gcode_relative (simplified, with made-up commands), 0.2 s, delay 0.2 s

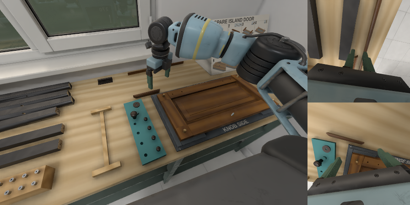R 620 -176 99, 0 0 -100, 51 -86 0, 110. L 352 738 73, 0 0 -100, -100 -2 0, 24. Base. Head -17 49. Camera 205 -22 440, 63 -19 -75, -29 -96 0

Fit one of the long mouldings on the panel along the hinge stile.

M100 (base) -0.3 -0.6 0.0
